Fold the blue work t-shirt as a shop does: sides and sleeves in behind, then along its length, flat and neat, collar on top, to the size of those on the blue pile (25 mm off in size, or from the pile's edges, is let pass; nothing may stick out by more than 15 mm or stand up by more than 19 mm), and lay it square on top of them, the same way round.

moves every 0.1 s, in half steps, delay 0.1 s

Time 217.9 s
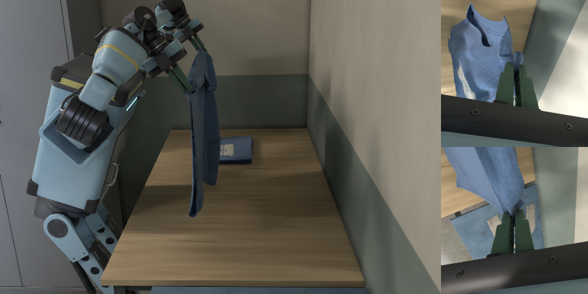C520 R477573572555584498584445496004e416578523 L482572717554584498584446495005e434562784

hold
hold
hold
hold
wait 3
R490496500500500496500 L490492504500500494500
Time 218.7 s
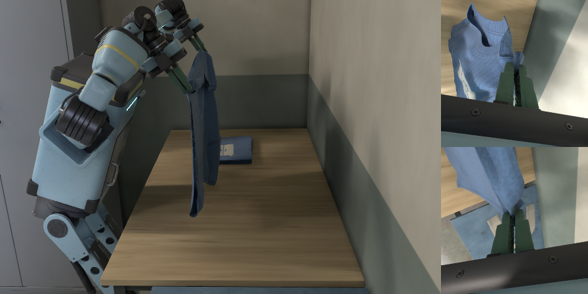C520 R477573572555584498584445496004e416578523 L482572717554584498584446495005e434562784

R478490501500500490500 L478488507500500490500
R470486501500500488500 L470486509500500490500e492512514
R472486499500500490500 L472486509500500490500e502516510
R476488499502500490500 L476486509498500490500
R476488501502500490500 L476486509498500490500
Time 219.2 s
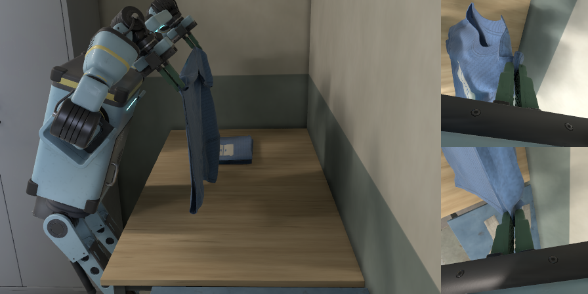C520 R472570572561579498579439496004e412579522 L477569718560580498580440495005e433564786

R474488501500502490500 L472486507500500488500
R472488499500502490500 L472486507500500488500
R474492499500500490500 L476492507500500492500
R478498501500500492500 L478498505500500494500
R480502501500500494500 L480502505500500492500e498510506
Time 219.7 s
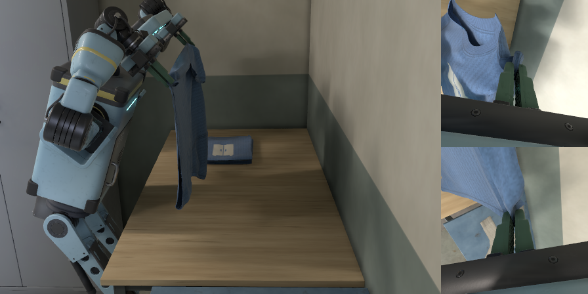C520 R465567572568573498573432495004e408581520 L470566720568574497573432495005e429564789

R480502501500500494500e496512496 L478500505500500492500e502510506
R478500501498500492500e498512496 L478500505500498492500
R480502501498500492500e492512494 L478500503500500492500
R478502501500500492500 L478502503500500494500
R478500501500500492500 L478500505500500494500
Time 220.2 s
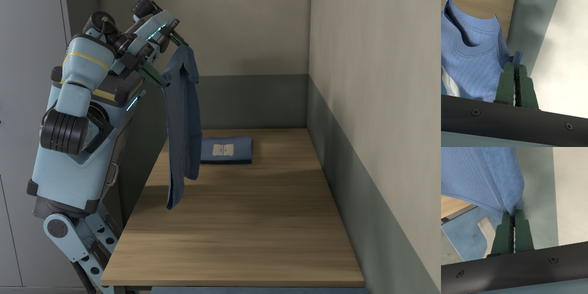C520 R459568572573569497569427496004e406584519 L465566721573568497568427495005e427566791

R478500501500500492500 L478500505500500492500
R480500501500500494500 L480500505500500492500e494506506
R488500498500500496500 L488500502e500504502
Le502502500
hold
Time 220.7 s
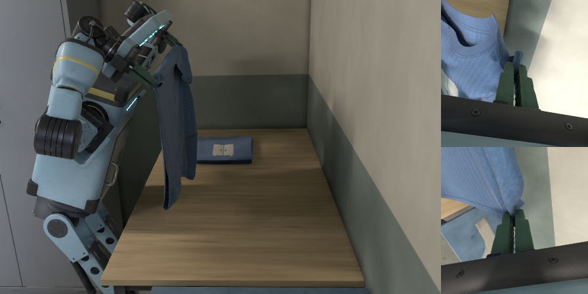C520 R454568572577564497564423496004e402586518 L460566722577564497564423495005e425567792

hold
hold
hold
R500500500
hold
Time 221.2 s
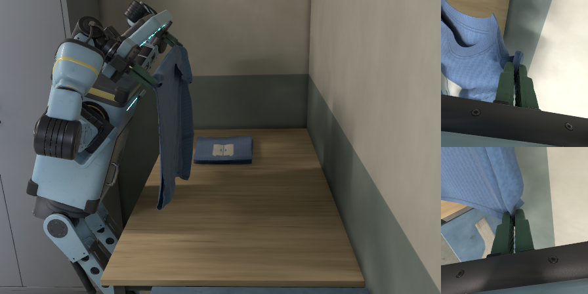C520 R454568572577564498564423496004e402586518 L460566722576564497564424495005e426567792

hold
R500506500 L500504500
R502514500500500502500 L500514500498500500500
R502518500500500504500 L502520500498500502500
R504520500 L502522502500500504500
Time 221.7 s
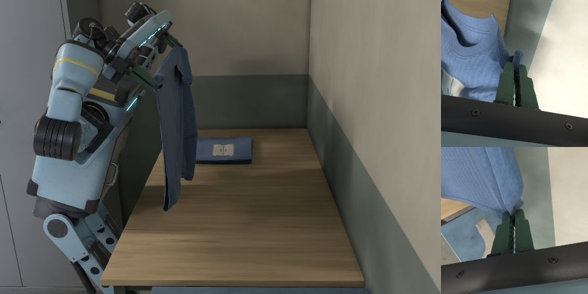C520 R454569572576565498564424496004e402587518 L460568722576564497564424496005e426568792

R504522498498500502500 L502520500
R502522498498500504500 L502520500500498502500
R508520500500500504500 L508520500500498504500
R518518499500500504500 L518520499500500506500
R524518499500500506500 L526518499500500506500
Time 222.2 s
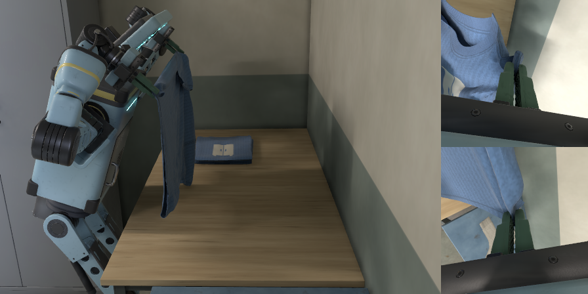C520 R455575572574567497567426496004e401589517 L461573722574567498567426496005e426570793

R526518499500502506500 L528518501500500506500
R526518499500502506500 L526518499500500504500
R524518497500500506500 L524518499500500504500
R522522497500500504500 L522522499500500506500
R520528497500500504500 L520530499498500506500
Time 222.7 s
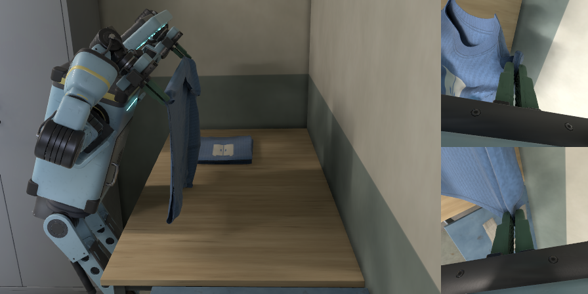C520 R462580572570572497572430496004e403590517 L468579722570571498571430496005e430573793

R518534499500500506500 L518534499500500506500
R518534499500500506500 L518536501500500506500
R518534499500500506500 L518536501500500506500e500514506
R518536499500500506500 L518534501500500506500
R516536499500500506500 L516534499500500506500
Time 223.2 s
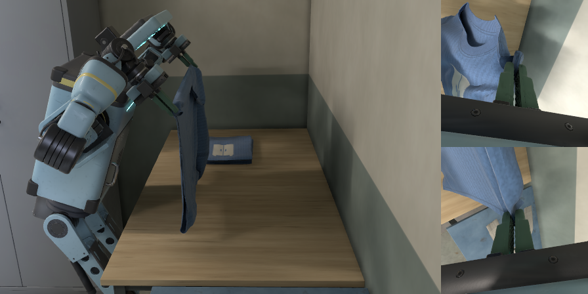C520 R468589572566575498575434495004e403593517 L473588722566575498575434496005e431577794

R516534497500500506500 L516536499500500506500
R518534497498500506500 L518536499500500504500
R518536499500500506500 L518534499500500506500
R518536499500500506500 L518534499500500506500
R516534499500500506500 L518534499500500506500
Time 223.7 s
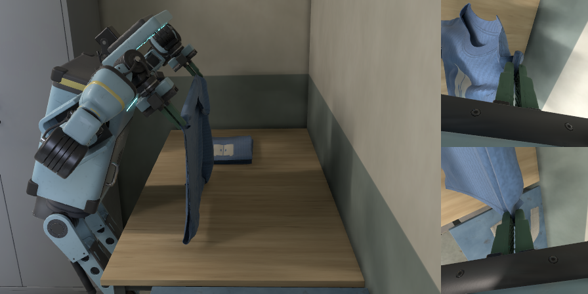C520 R473599572561579498579439495004e403595516 L478597721562579498579438496005e433581794

R522530499500500506500 L522532499500500506500
R530526499 L530528501
R536524497500500504500 L536524501500500504500
R536522497500500504500 L536522499500500506500
R536522497500500504500 L536522499e512504494
